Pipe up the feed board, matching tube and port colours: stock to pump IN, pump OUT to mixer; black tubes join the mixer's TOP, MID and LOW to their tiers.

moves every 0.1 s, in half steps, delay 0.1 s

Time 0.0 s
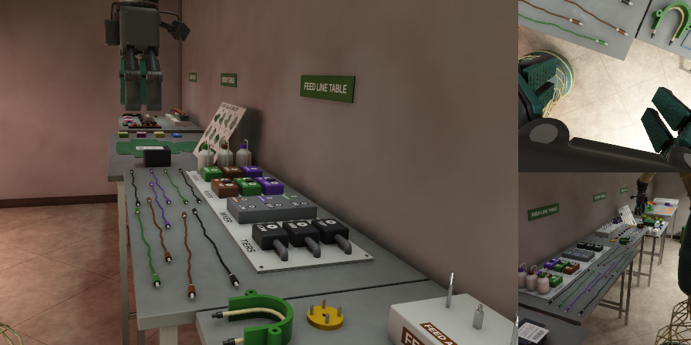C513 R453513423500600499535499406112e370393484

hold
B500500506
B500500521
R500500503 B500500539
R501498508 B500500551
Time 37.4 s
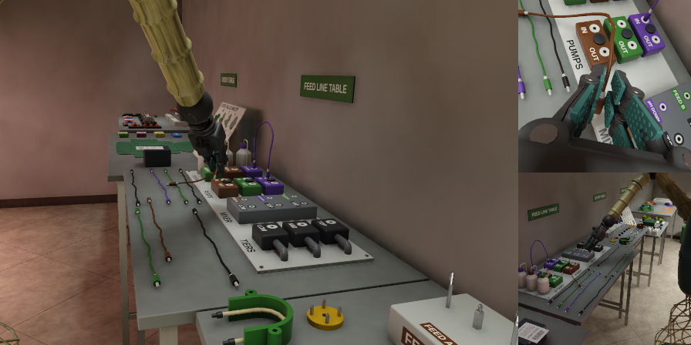C513 R475559550521570569596500471012e435440425

R506498608523514492500
R507498606521514491500
R505500605521512491500e553618529
R503508601521512491500e549620535
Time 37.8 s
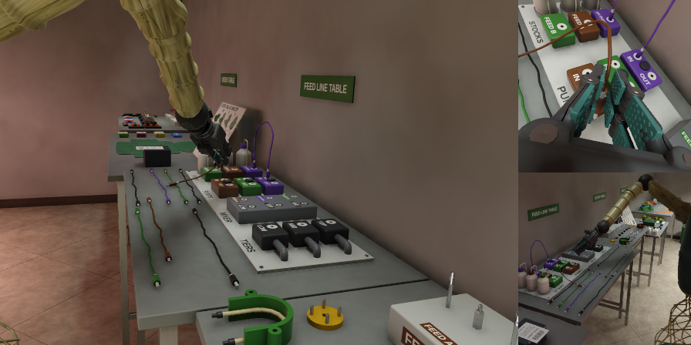C513 R476559574532557576592500461012e447462431

R504520590521512491500e541618542
R504532562516508492500e531608525
R502540531512504494500e521592505
R503532510e512564501
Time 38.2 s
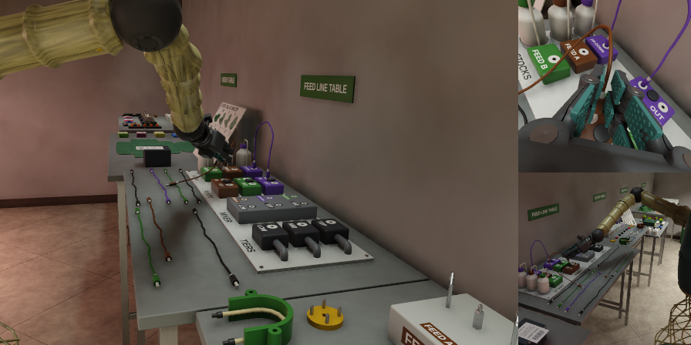C513 R477564590540546579589500455012e454483438

R502520501504500498500
R499510502
hold
R500500500
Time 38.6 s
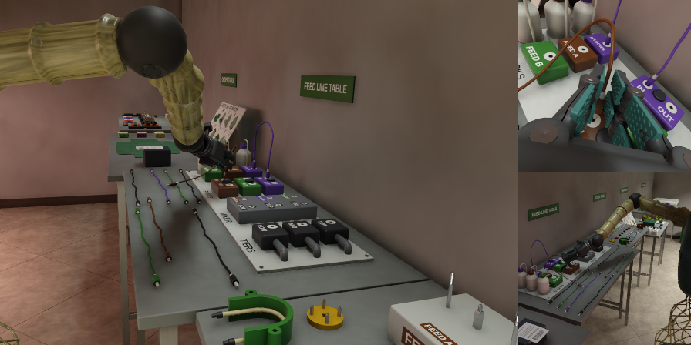C513 R477568591541544580589500455012e455487438

hold
hold
R501506506
R503512507
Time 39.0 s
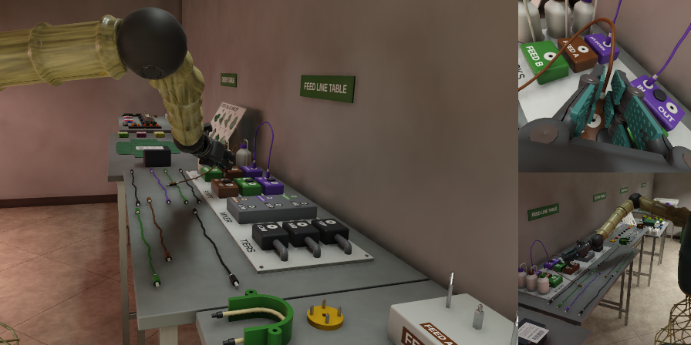C513 R477568591541543580589500455012e455488438

R500514503
R497512498
R496512495
R496510495
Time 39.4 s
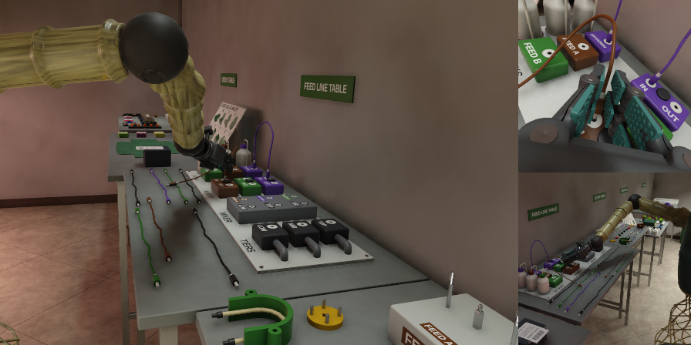C513 R477571591541543580589500455012e455490438

R496508492497500500500
R494506488495500504500
R494504488492500504500
R494504491492500504500
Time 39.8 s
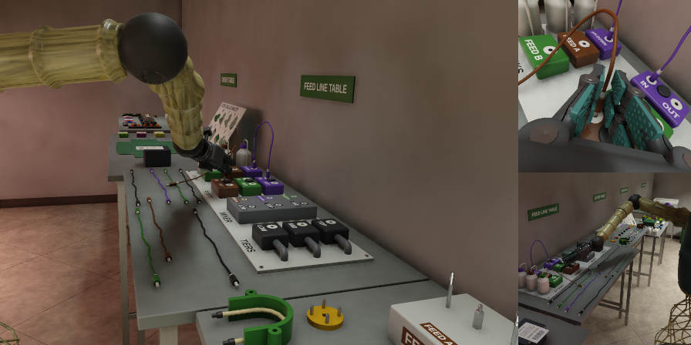C513 R476571590540545580589500455013e455487438

R494506491493500503497
R494506491495500504500
hold
R497508498497500500500
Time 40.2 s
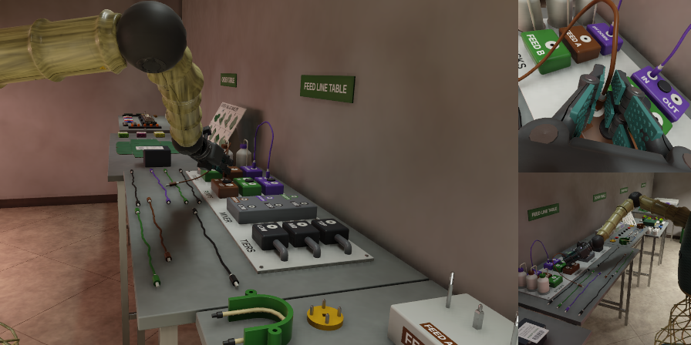C513 R476571589539548578589500455012e454484438

R498508499
hold
hold
R498506499499500502494
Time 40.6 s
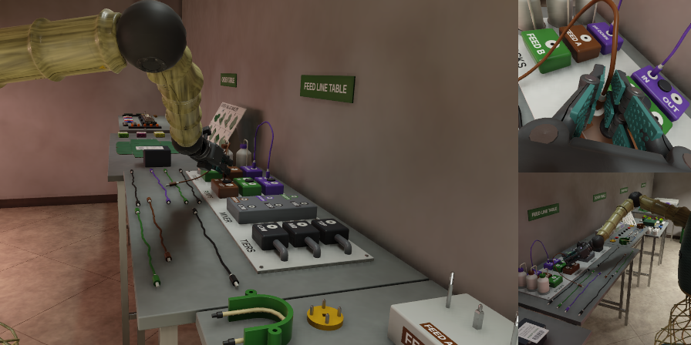C513 R476571589540548578589500455012e454484438

R498506499499500502494
R498506499497500500494
hold
R498514499
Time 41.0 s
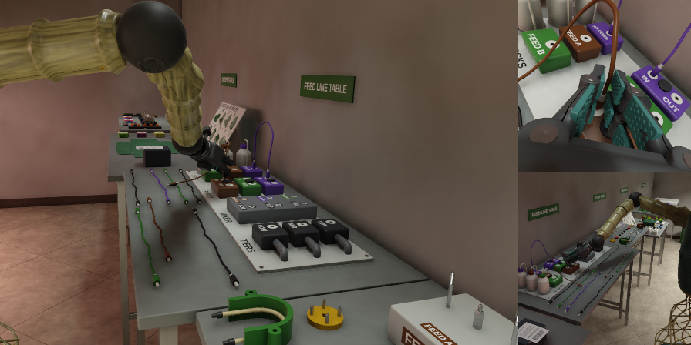C513 R476571589540548578589500455011e454484439

R499526502498500503500
R499536502496500505500
R499540502
R498546499495500504500e504522508
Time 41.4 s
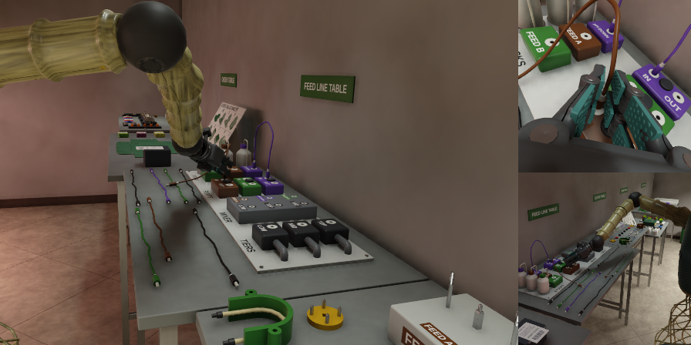C513 R476573589540548578589500455011e455486439

R498546499
R500534500
R499516502498500503500
R500506503499500502500
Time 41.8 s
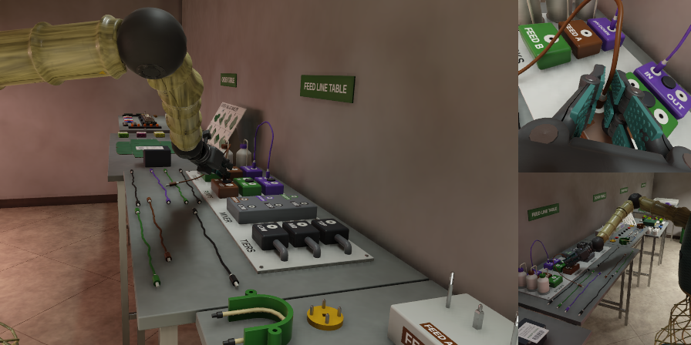C513 R476574589540548578589500455011e455487439

R500498503
R500494503500500500500
hold
hold
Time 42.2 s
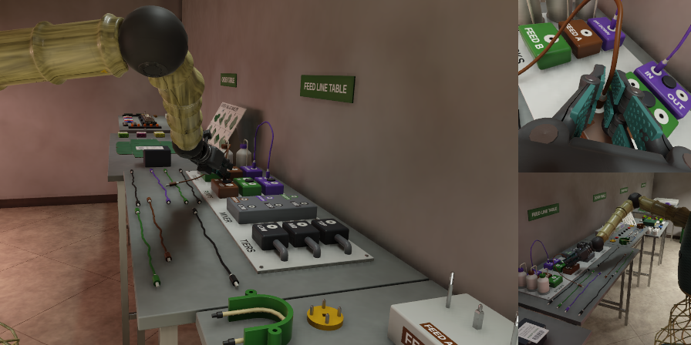C513 R476574589540549578589500455011e455486439

hold
R499498502
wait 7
R499500502500500500510
R499500502500500500509
hold
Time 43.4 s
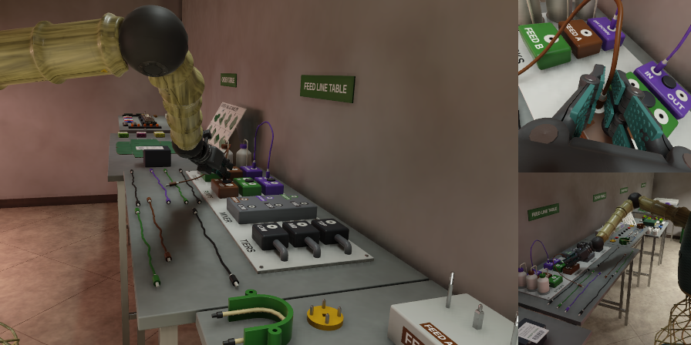C513 R476574589540549578589500455022e455486439

hold
R498498496
R494488488
R485476477
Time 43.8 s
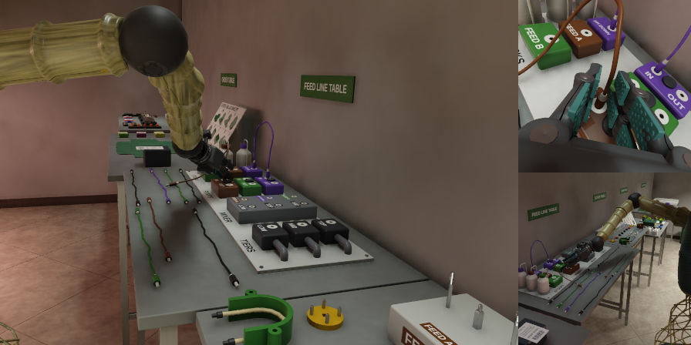C513 R475574588540549578589500455020e455485438

R471464459496502502500
R460458453492508504500
R454466474484514508500e482414519
R457484501476520512500
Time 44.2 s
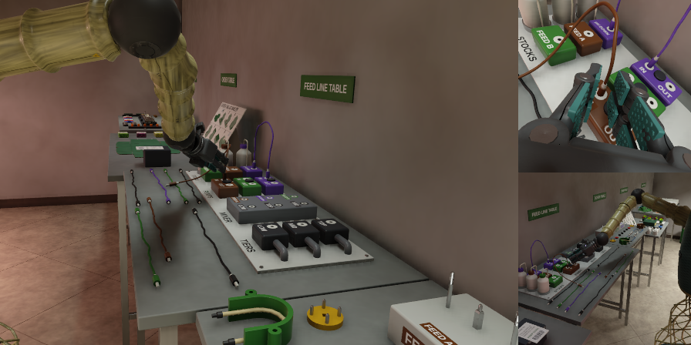C513 R469566580542552574587500451020e451472435

R463496520474522516500
R468502527475524517500
R472504529475524517500
R473506530476524520500e465430610
